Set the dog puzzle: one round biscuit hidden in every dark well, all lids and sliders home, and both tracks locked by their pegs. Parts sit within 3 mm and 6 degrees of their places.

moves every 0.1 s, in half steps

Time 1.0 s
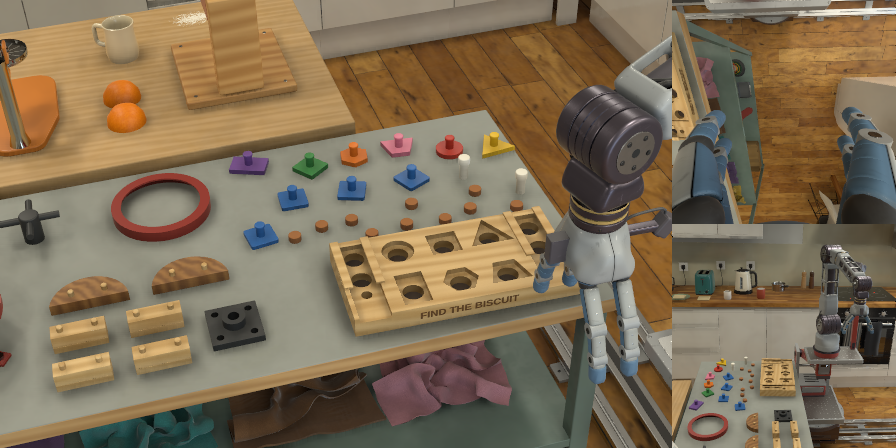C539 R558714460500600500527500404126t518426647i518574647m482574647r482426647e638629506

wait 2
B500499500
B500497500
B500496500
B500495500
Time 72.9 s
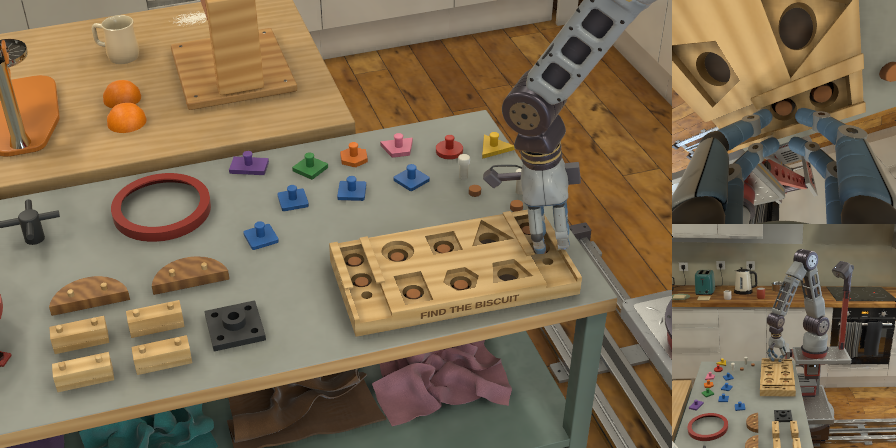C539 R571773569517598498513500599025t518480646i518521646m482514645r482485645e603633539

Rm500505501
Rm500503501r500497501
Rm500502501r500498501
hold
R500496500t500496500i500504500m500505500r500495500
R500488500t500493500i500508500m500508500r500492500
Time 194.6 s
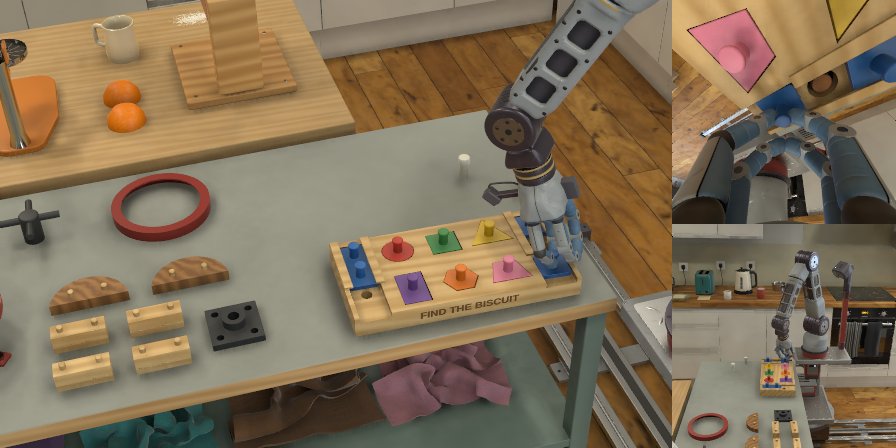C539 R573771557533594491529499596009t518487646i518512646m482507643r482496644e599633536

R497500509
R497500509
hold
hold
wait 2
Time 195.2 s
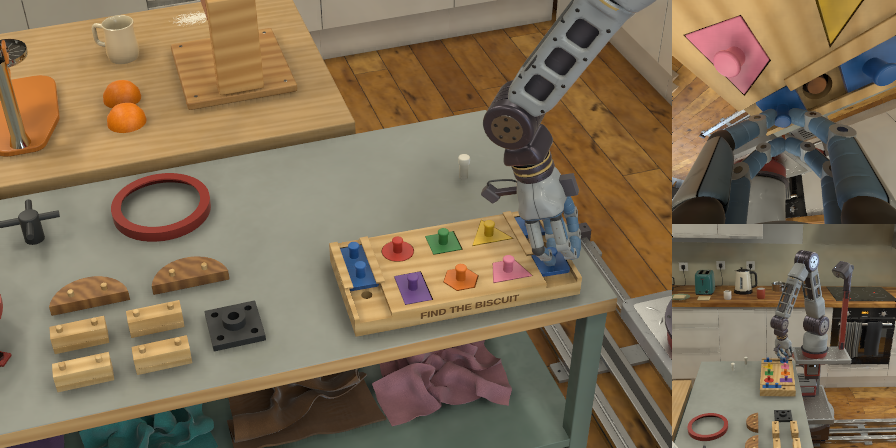C539 R573771558533594491529499596009t518487646i518512646m482507643r482496644e599633537

R499500504
R498500511
R495500526
R491500539
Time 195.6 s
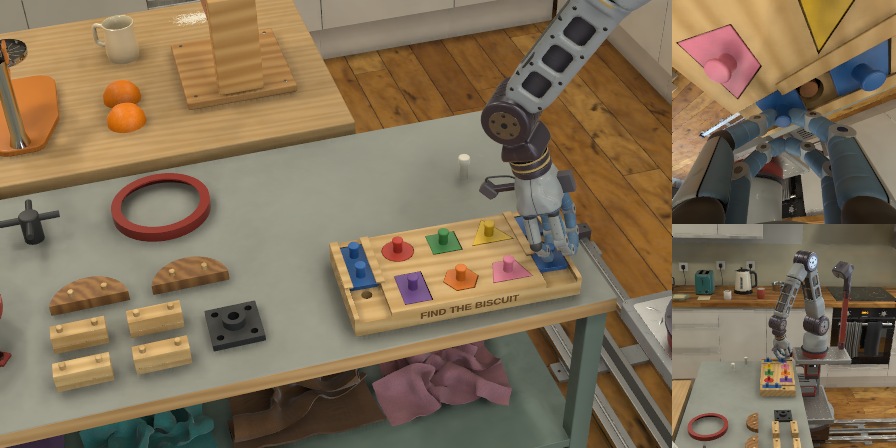C539 R573771560533594491529499596009t518487646i518512646m482507643r482496644e598634538

R490500546
R492500544
R493500531
R496500519
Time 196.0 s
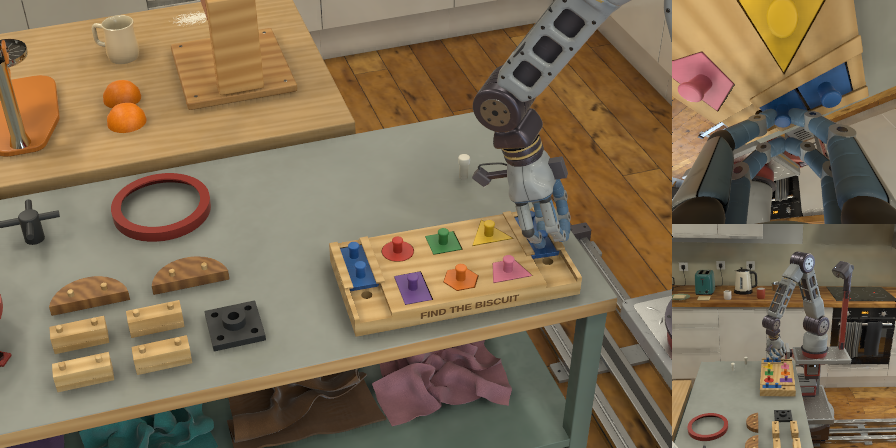C539 R571771569533594490529500596009t518487646i518512646m482507643r482496644e596635542

R497500509
hold
hold
hold
R500502500t500506498i500491497m500494498r500506498
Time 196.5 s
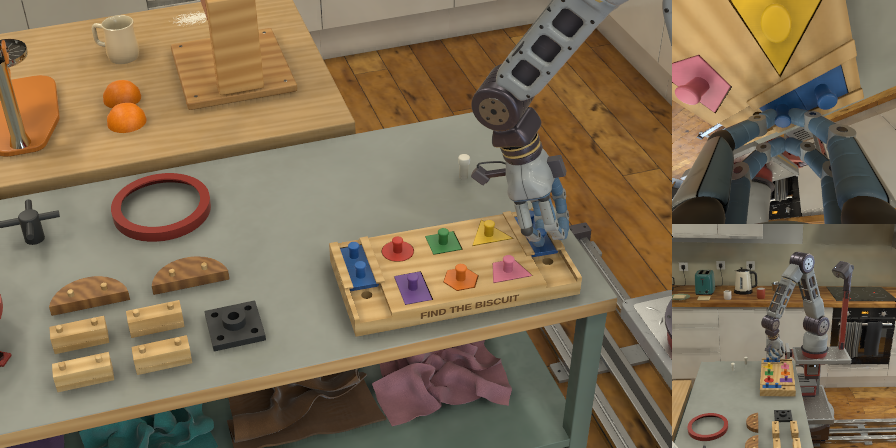C539 R570771570533594490529499596009t518487646i518512646m482507643r482496644e596635543

Rt500501500i500499500m500499500r500501500
Rt500499500i500501500m500501500r500499500
hold
Rt500499499i500501499m500501499r500499499
R501498499i500501500
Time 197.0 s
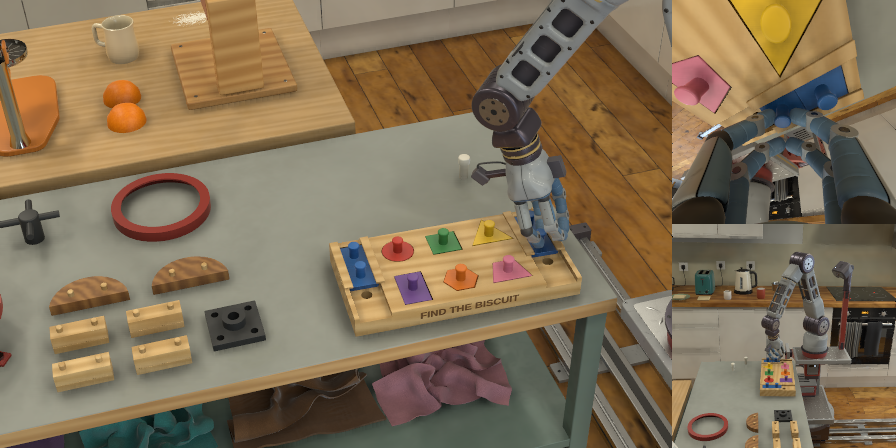C539 R570771570533594491529499596014t518484646i518514646m482509644r482494644e595636543

R501490499t500495500i500505500m500505500r500495500
R500480500t500492500i500509500m500511502r500486502
R499468501t500489501i500511500m500515503r500482503
R499462507500502500500t500493500i500509500m500513502r500485502
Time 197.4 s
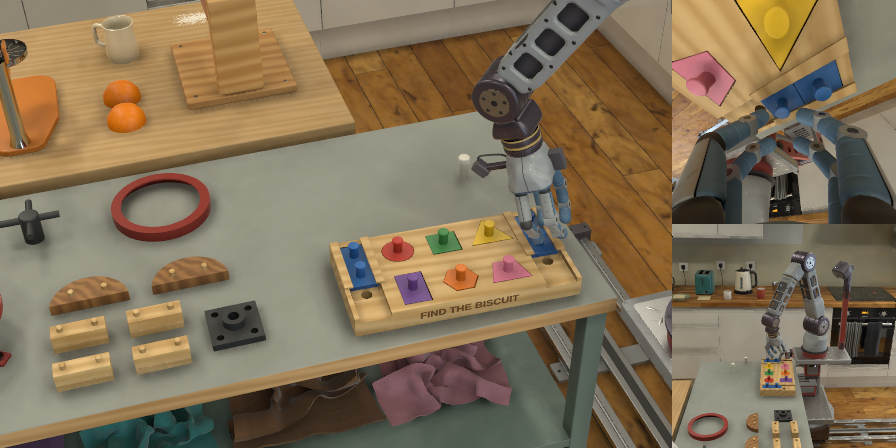C539 R570766570533594491529499596033t518475647i518523647m482521646r482480646e598634541

R501470523500508500500r500491501
R499486542500514500500
R497498565500522500500m500502500
R496500584500530500500r500499500
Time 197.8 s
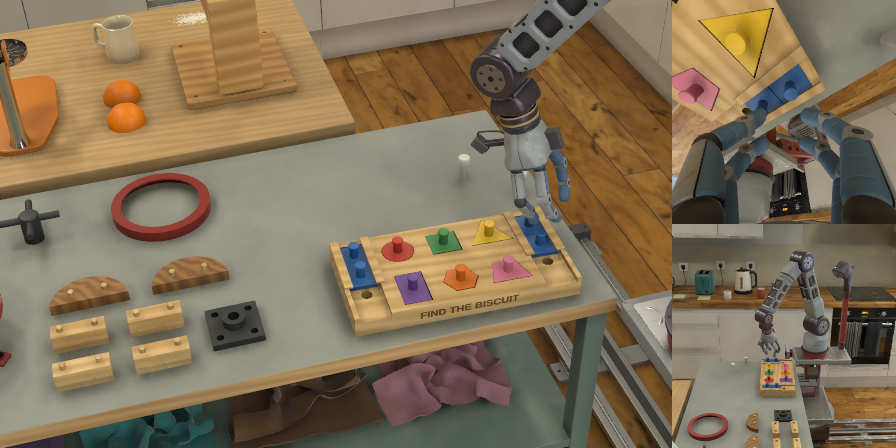C539 R570763580532594487541499591038t518473646i518527647m482526646r482474646e599635544

R496502598500536500500
R497500603500536500500
R497502603500536500500
R496502598500534500500
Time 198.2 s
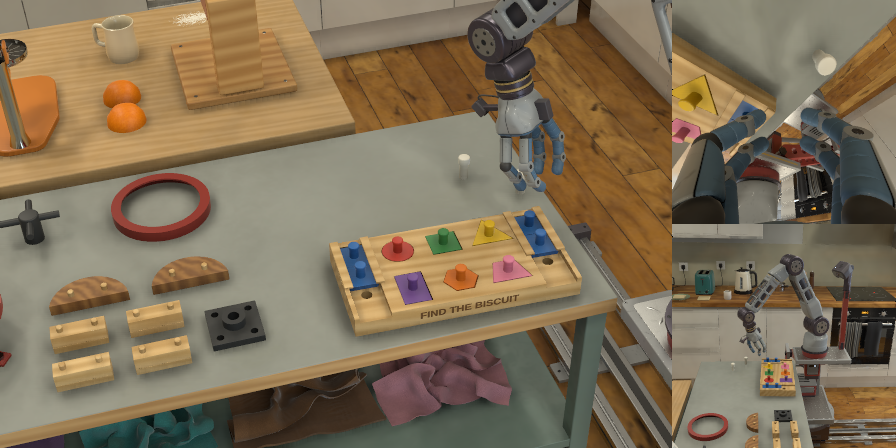C539 R569764600527594478563500578038t518473646i518527647m482527646r482473646e596640557

R496506584500530500500
R497510568500524500500
R497516544501516501500
R499522524501508501500
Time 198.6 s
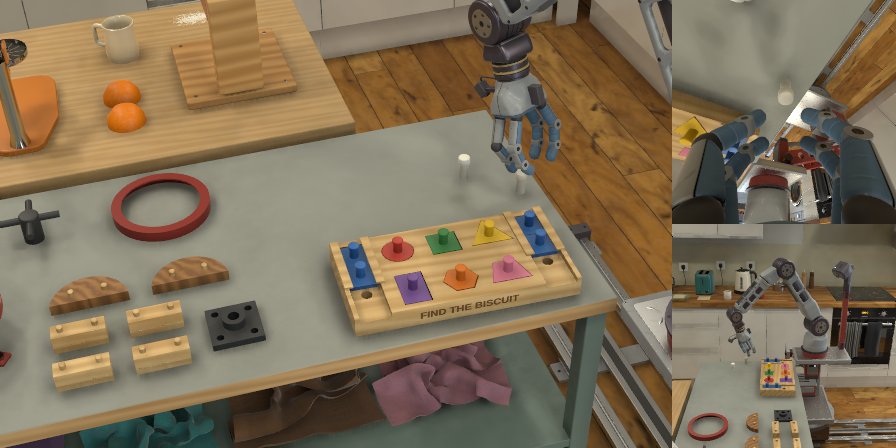C539 R568766612523594474574501567038t518473646i518527647m482527646r482473646e594645568

R499518507
R500514503
hold
hold
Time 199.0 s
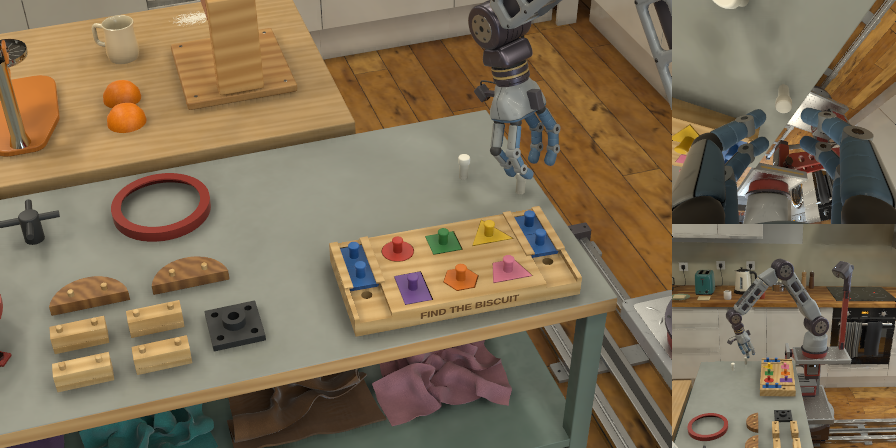C539 R568769613523594474574500567038t518473646i518527647m482527646r482473646e594646570

hold
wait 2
R499512499t500503500i500497500m500497500r500503500
R499524499t500506500i500493500m500494500r500507500
R497526500t500509500i500490500m500491500r500510500
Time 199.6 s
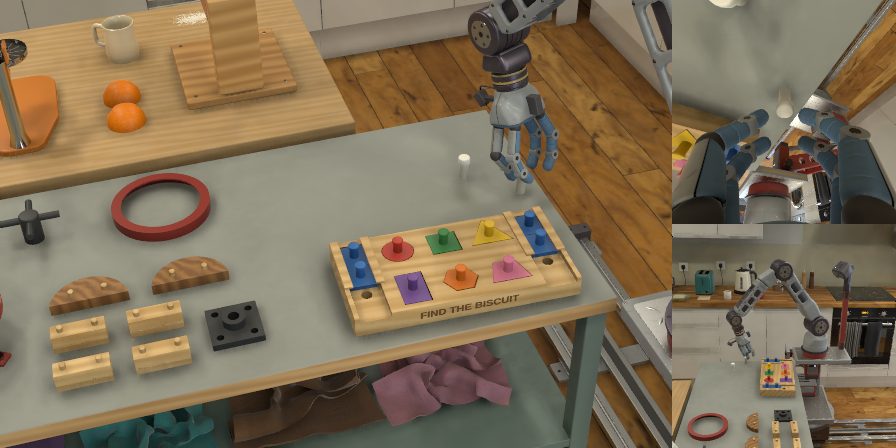C539 R568772613523594474574500567030t518477646i518523647m482523646r482478646e593647571

R499520501t500510500i500489500m500489500r500511500
R500512500t500501500i500498500m500499500r500502500
Rt500505499i500492498m500493498r500507498
Rt500508497i500487495m500489496r500512495
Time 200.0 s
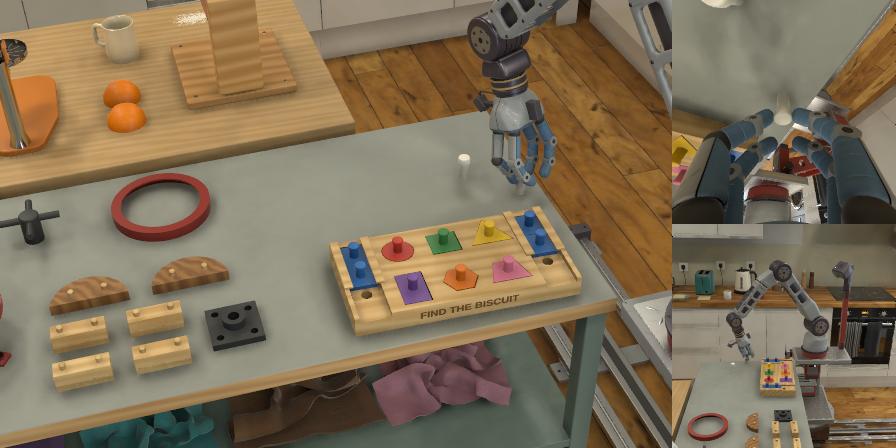C539 R568774613523594474574500567017t518483646i518516646m482515645r482486646e592648572

Rt500512496i500483493m500484494r500516494
hold
Rt500512496i500483494
R500498500
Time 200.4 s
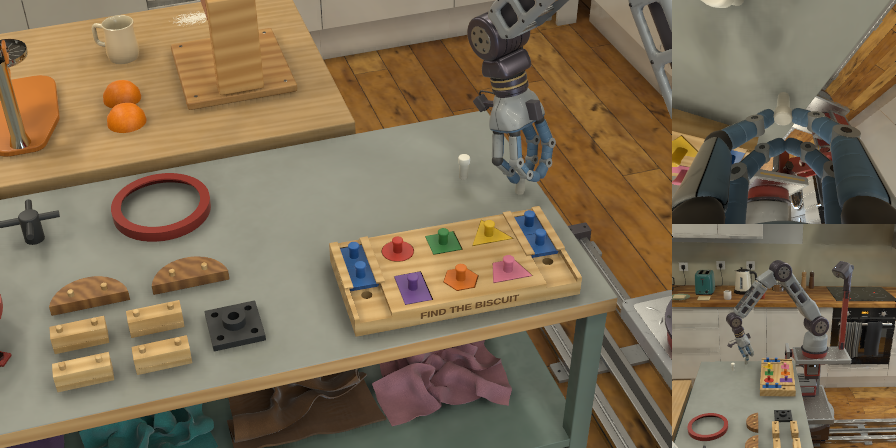C539 R568774613523594474574500567015t518484646i518515646m482507643r482495642e592648572

R500492500
R500482497500502500500i500483493
R501462484500506500500
R502442466500510500500
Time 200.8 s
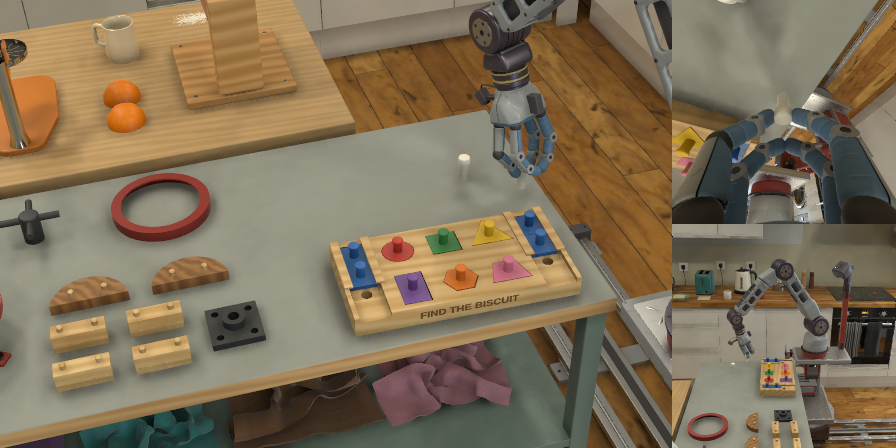C539 R568768611522594474576500565015t518484646i518515647m482507643r482495642e593646570

R502430439500516500500
R503434418499522499500
R502454401499526499500
R503476394499528499500
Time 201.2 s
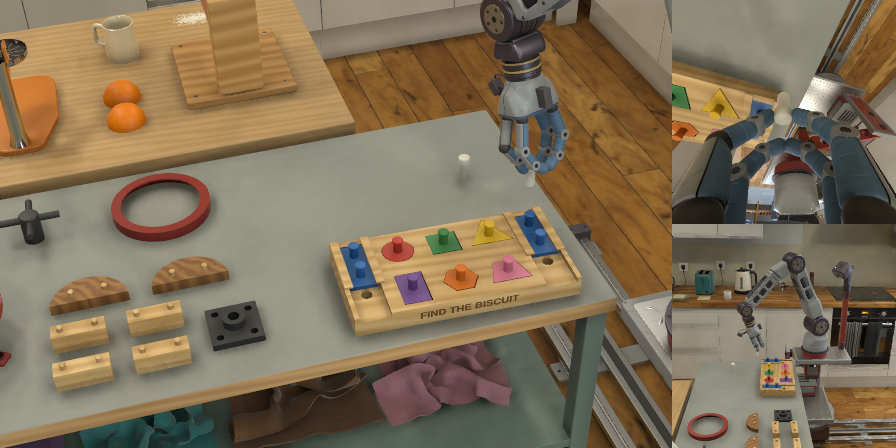C539 R568757593518594471585500552015t518484646i518515647m482507643r482495642e601638555

R502490390500530500500
R503496391499530501500
R503498391497530500500
R503502397497528500500
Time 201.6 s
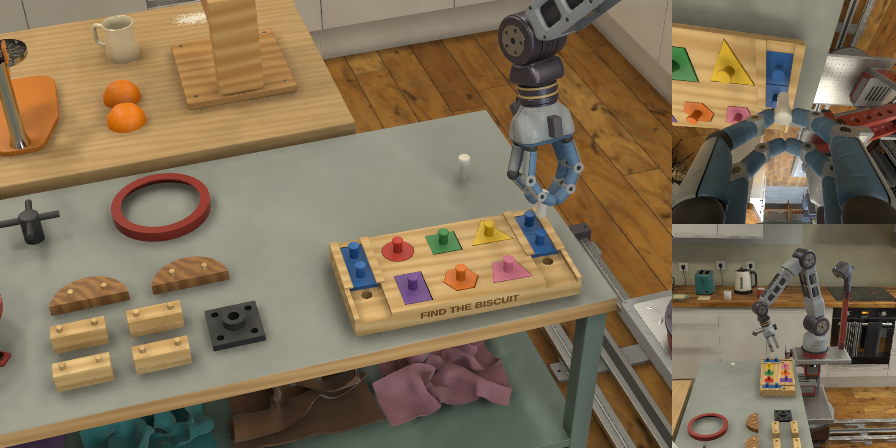C539 R569756571512594468594500534015t518484646i518515647m482507643r482495642e608632542

R503508409499526501500
R502518428499520501500
R501530455500514500500
R501540476
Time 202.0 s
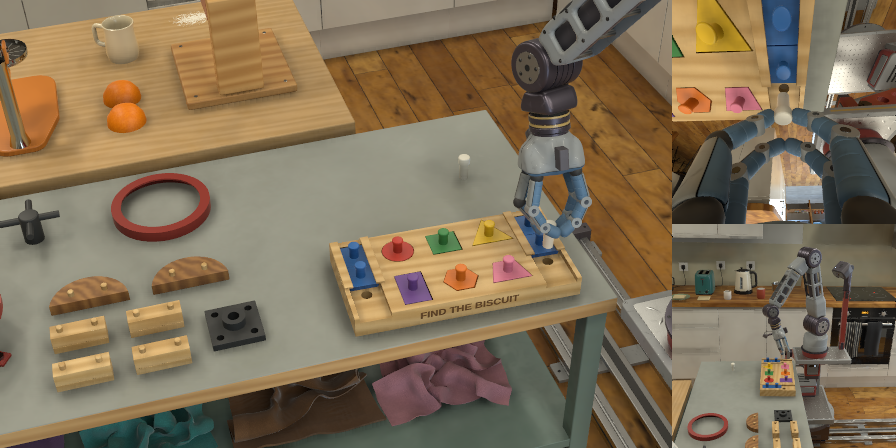C539 R569760558507594467598500521015t518484646i518515647m482507643r482495642e611630535

R500536492
R499524499
hold
hold
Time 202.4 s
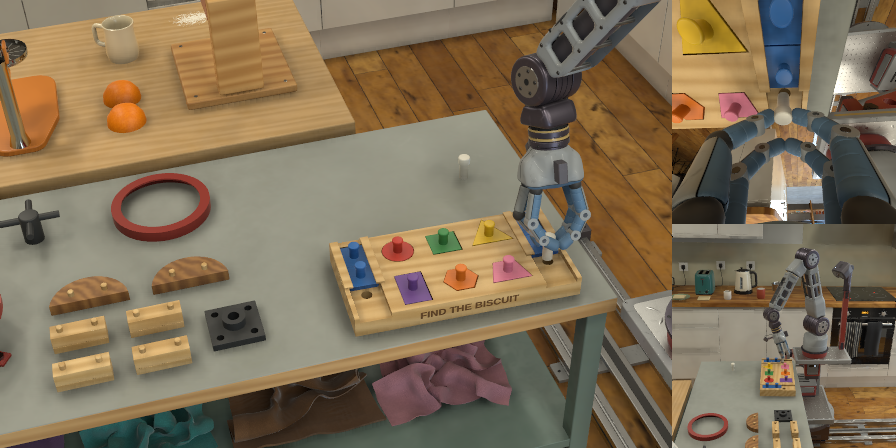C539 R569764557507594467598500521015t518484646i518515647m482507643r482495642e608631538

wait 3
R500502500
R503504500
R503506500
R501510501
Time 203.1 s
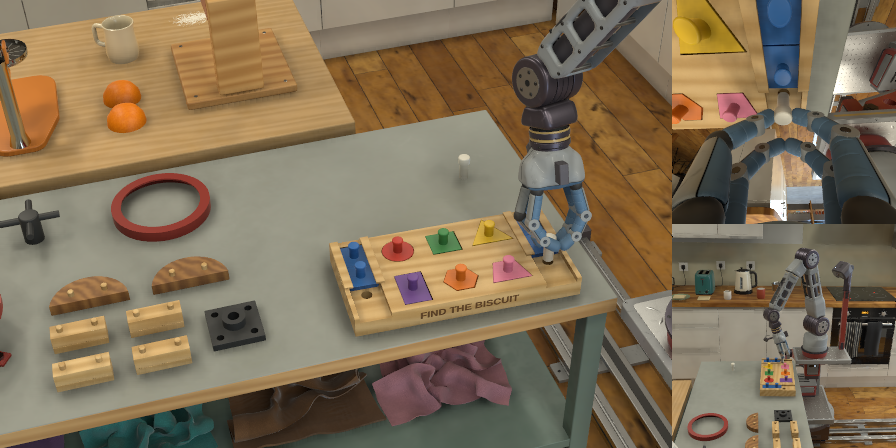C539 R570765557507594467598500521015t518484646i518515647m482507643r482495642e608631538

R500512500
R500512500
R500510500
R500510500
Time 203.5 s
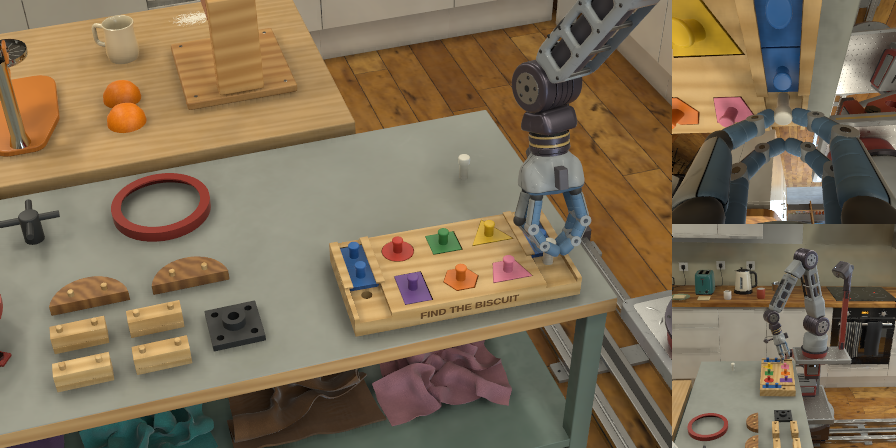C539 R570768557507594467598500521015t518484646i518515647m482507643r482495642e606632540

R500512500
R500512500
R499508501
R500504500
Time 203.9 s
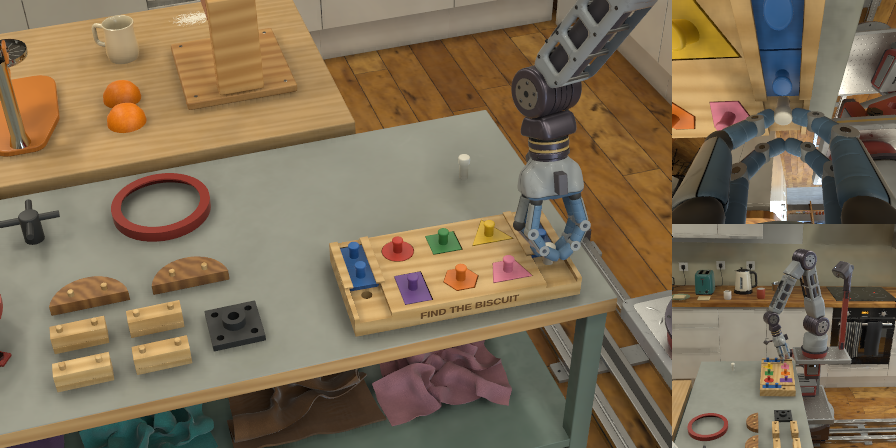C539 R570770557507594467598500521015t518484646i518515647m482507643r482495642e605633541

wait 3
Rt500506498i500491497m500497499r500503499
R500502500t500499500i500499500m500499500r500501500
Ri500501500m500501500r500499500
hold
